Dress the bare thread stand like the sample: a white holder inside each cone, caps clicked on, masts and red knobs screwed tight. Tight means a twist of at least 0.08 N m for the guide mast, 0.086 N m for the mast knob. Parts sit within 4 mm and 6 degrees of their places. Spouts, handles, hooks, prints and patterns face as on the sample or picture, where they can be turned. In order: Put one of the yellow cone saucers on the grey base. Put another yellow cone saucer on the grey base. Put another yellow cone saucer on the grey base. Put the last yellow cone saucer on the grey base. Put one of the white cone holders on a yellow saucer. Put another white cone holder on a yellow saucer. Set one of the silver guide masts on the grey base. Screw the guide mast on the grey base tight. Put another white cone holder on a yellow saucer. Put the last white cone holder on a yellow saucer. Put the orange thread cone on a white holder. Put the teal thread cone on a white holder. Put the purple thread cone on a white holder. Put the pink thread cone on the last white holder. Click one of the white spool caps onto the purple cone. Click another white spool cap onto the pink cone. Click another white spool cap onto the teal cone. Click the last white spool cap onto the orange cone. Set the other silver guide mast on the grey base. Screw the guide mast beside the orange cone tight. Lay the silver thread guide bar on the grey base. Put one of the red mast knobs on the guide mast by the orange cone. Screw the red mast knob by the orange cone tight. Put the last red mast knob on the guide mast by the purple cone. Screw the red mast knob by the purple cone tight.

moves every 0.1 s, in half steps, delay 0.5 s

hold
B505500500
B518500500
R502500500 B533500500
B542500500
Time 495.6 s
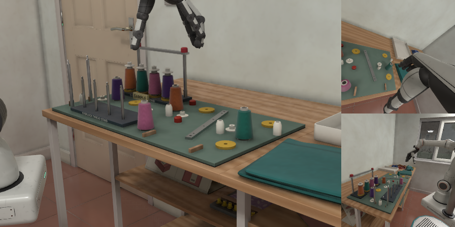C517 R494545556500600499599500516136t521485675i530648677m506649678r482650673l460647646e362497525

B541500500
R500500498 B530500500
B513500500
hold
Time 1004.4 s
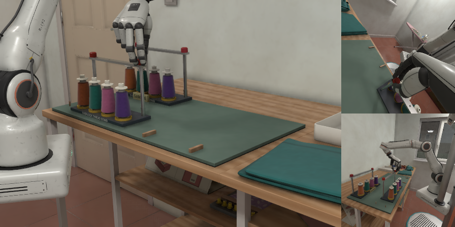C517 R472567626501600499468500405016t521548676i534584679m509586678r486561580l469559572e421495573

R496496496502494500500t500499500m500501500
R496498496500486500500t500498500i499502500m500502500
R496498498500454500500t500498500i499502500m500502500
R496498498500422500500t500495500i499507500m500505500r500499502l500499502
R494496495500404500500t500493500i500508499m500505499r500500505
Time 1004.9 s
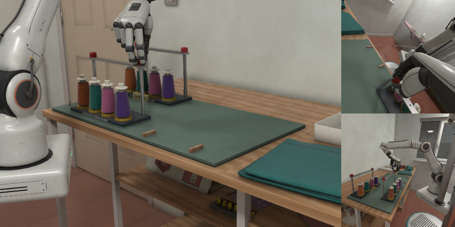C517 R472567626500600499467499406017t522547676i535584678m509587678r486561580l469559572e422496573

R496496496500398498500t500496500r500499506l501497507
R498496496500396498500i500502500r500499504l501499504
R498496496500394498500r500496506l501498507
R498496496500394498500r500497505l501499506
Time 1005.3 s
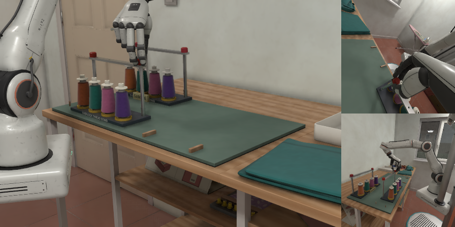C517 R472567626500600500483500401022t522545676i534587679m509589679r486561580l469559572e419494571

R498496496502396498500r500498505l501499505
R498498496502398500500r500500503
R498498496502400500500r500500503
R498498496504412498500l500500501
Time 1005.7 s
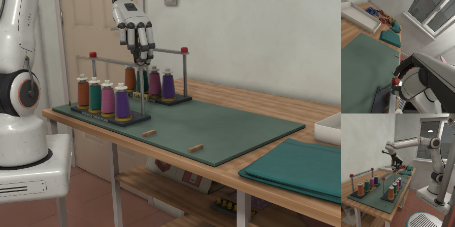C517 R472567626499600499554500416034t522539676i534595678m509594678r486560586l469557578e407486558

R498496496504424498500r500500501
R498498496504432498500
R500498496504440500500
R502498496502450500500
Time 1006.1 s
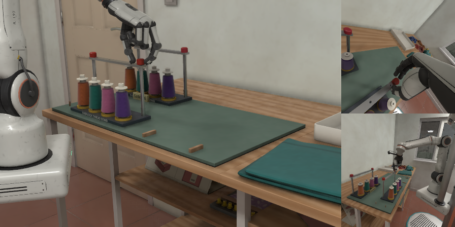C517 R472567625499600498598500479034t522539676i534594678m509594678r486557592l470555584e397481536

R502498496502454498500
R502498496504454500500
R502498496504454500500
R502498498502456500500
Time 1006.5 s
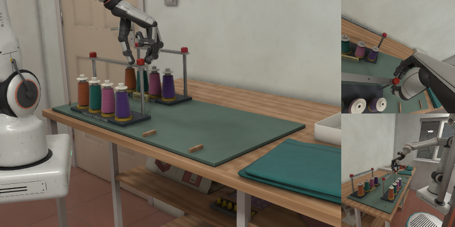C517 R471567625500600498592501538034t522539676i534594678m509594678r486557594l469555585e390481523

R502498498502456500500
R502498496502458500500
R502500496502458502500
R502500498500452502500
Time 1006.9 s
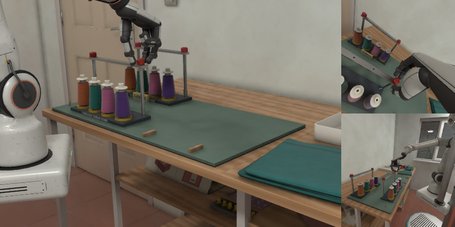C517 R471567625500600498572501569034t522539676i534594678m509594678r486557594l469555585e387482521

R502498498502446500500
R500498498502444502500
R500500498500442502500
R502500498500434502500
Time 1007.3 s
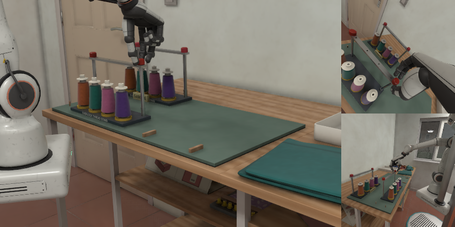C517 R472567625501600499546501589034t522539676i534594678m509594678r486557594l469555585e387482524

R502500498500424504500
R502500498498416504500
R502502498498412502500
R500502498498408504500
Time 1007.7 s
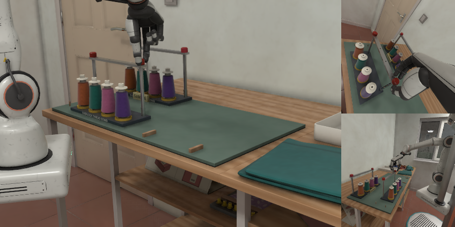C517 R472567625501600499509501600033t522539676i534594678m509594678r486557594l469555585e393481530

R500502498496408504500
R500502500496414504500
R500500500496444504500
hold
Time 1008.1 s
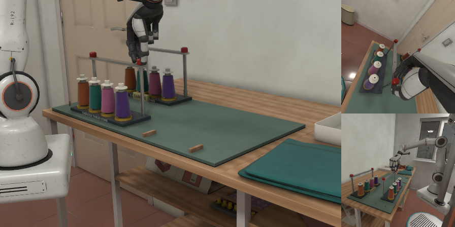C517 R472567625502600500455501589033t522539676i534594678m509594678r486557594l469555585e408482540

R498498496498498502500
R498500498
Rt500501500i500497499m500498500
Rt500507500i500491499m500492500
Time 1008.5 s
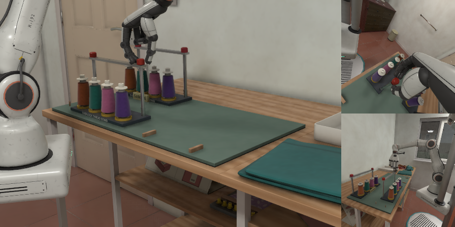C517 R472567625502600501409501541033t522539676i534594678m509594678r486557594l469555585e423488553

R498498496500502500500t500511500i500488500m500488500
R498498496500506500500t500510500i500490500m500489500
R498498498500514500500t500499499i499502499m500502499l501500499
R500500496500542500500t501503498i499502498m500502498r500500496l501501496
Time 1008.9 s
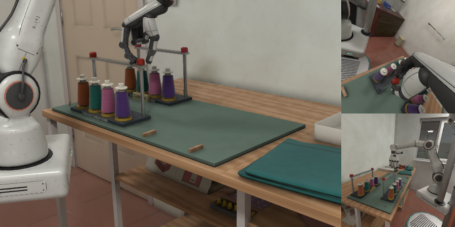C517 R472567625501600500405501532033t522539676i534594678m509594678r486557594l469555585e425490556

R500498496500572498500t501504498i499501499
R496496496502588498500m500499500r500500496l501501496
R496496496502594498500i499497499m499497499r500500496l501501496
R496496496502592498500t501505499i499496499m499496499r500500496
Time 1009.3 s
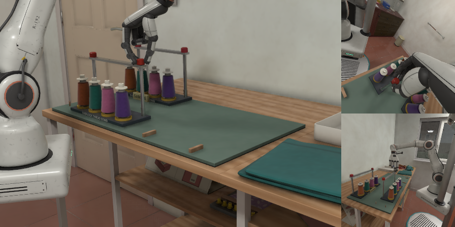C517 R472567625500600499406500534019t521545677i535585679m509585679r486557594l469555585e425490555

R496496498504586496500r500501496l500501497
R498496498504578496500r500501496l500501497
R498494496502570496500t501506499r500501496l500501497
R498496498502560496500r499501496l500501497
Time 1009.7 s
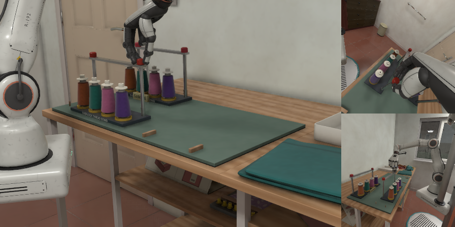C517 R472567625500600498431502572020t522546676i534588678m509588677r486557590l470557581e417485547

R498496498502556496500i500496499l500501497
R498496498502554496500t500506498m500497499r499502498
R498496498500550496500
R496496498500546498500
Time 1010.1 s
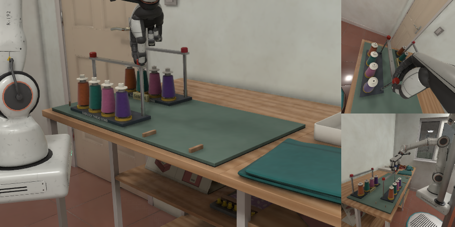C517 R472567625499600498489502599019t522546676i533587677m508586677r486558585l470558576e400481535

R498496498500544498500r500502499
R498496498500544498500
R498498500500544498500
R498496500500544498500
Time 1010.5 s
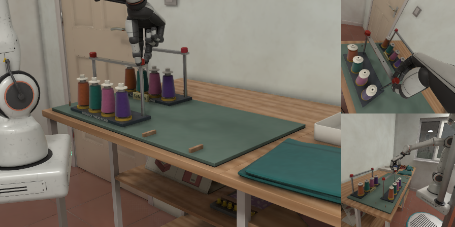C517 R472567625499600499532501595019t522546676i534587677m508586677r486559581l469559573e390481527

R498496500498544498500
R498496498498544498500
R500498500498546500500
R500498500498556500500
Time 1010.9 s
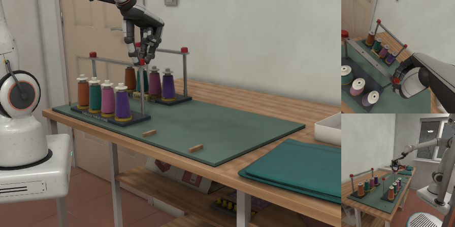C517 R472567625499600499562501578019t521547676i534587677m508586677r486561580l469559572e386482522

R500496500498566498500
R498496500498572498500
R500498500498584500500
R500498500498594502500
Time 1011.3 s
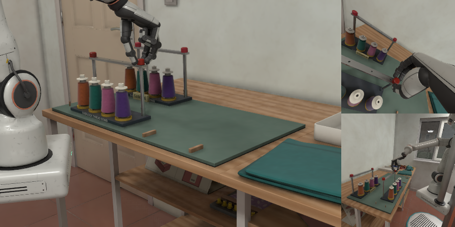C517 R472567625500600500584500554019t521547676i534587677m508586677r486561580l469559572e387482520

R500498500498600502500
R500498500496602502500
R500498500496604502500
R500498500498606502500
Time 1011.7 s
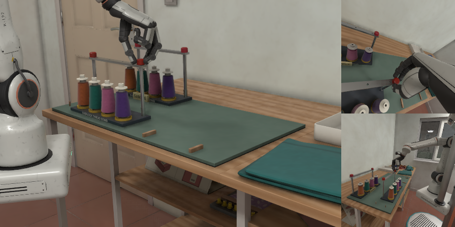C517 R471567625500600500600500509019t521546676i534587677m508586677r486561580l469559572e393481527

R500498500498604502500t502507499
R502500498500604504500
R502500500500604504500
R500500500500598504500
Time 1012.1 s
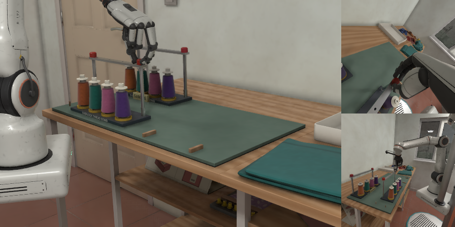C517 R472567625501600501580500440019t521546676i534587677m508586677r486561580l469559572e402482547

R500500500500562504500
hold
R498500498502502502500
hold
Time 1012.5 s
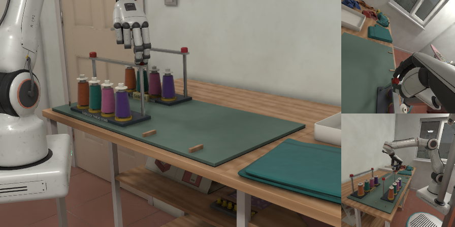C517 R472567626502600500514500401019t521546676i534586677m508586677r486561580l469559572e413490567

hold
hold
hold
hold
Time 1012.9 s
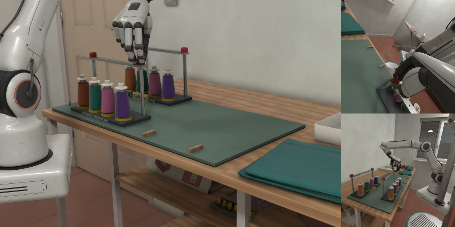C517 R472567626501600499468499405019t521546676i534587677m508586677r486561580l469559572e421496573

R500500498
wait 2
Rt501504499i499498499m500498499
Rt500499500i500499500m500499500
R498500498500496500500i500501500m500501500
R498500498500486500500t500498500i500502500m500502500
R498500498500454500500t500498500i500503500m500503500
R498498496500422500500t500497500i500503500m500503500
R496496496500406500500t500496500i500504500m500505500r500497504l500498504
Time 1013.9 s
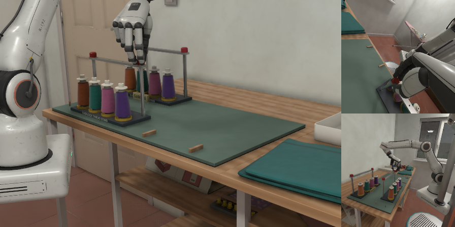C517 R472567626500600500468500405019t521546676i534587677m508586677r486561580l469559572e422496573

R496496498500398498500t501496500r500495505
R496496498502396498500t499497500r500500507l501498508
R494496495502396500500m501501501r500499505l501498506
R493496493500396500500t490498500l500500504
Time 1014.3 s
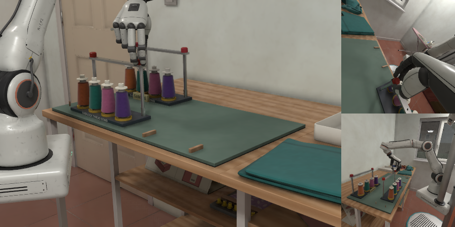C517 R472567626499600499492499400024t521544676i534590677m508588677r486561580l469559572e419494572

R489498493500396500500t486497500r500500503l500500502
R489502491500396500500t484496501i500501501r500501504l501500502
R491506487500400500500t482494501r500500503l501500502
R493508485500410498500t479492501m500501500r500500503l501500502
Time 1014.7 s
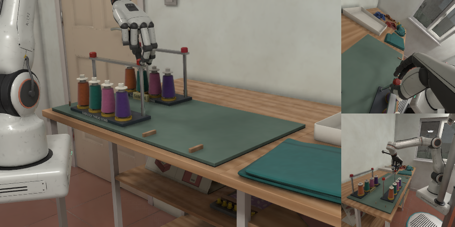C517 R473567626500600500562500422031t531540676i534593677m508593677r486558586l469557579e407486558

R494510483500422498500t477489502r500499502l500499502
R496514482498428500500t475487502
R500514480498438500500t472485502
R504514478498448498500t470481502
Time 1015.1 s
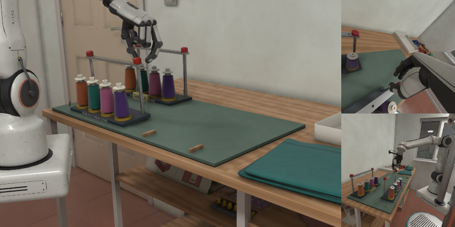C517 R472566627500600500599500487027t533546675i534594678m509593678r486558591l469556583e397481536

R504516478498452498500t467478502
R503502490500452498500t488492499
R502496498500454500500t511505500
R502498498502456500500t516509501
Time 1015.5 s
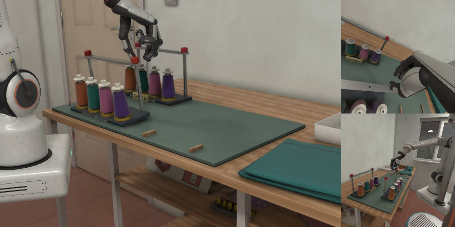C517 R471565628499600500590501543024t535549674i534594678m509594678r486557593l469555585e390481523

R502500498502456500500t513507500
R500498498502456500500
R500498498502456502500
R502498498500452502500
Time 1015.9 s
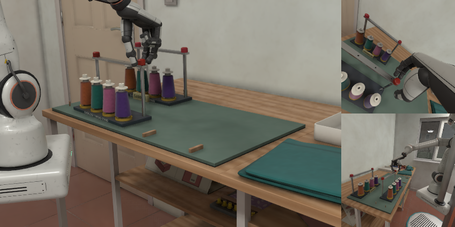C517 R472567625500600498567501575041t508532677i534594678m509594678r486557593l469555585e386482521

R502498498500446502500
R500500498502444502500
R500500498502442502500
R500500498500434502500
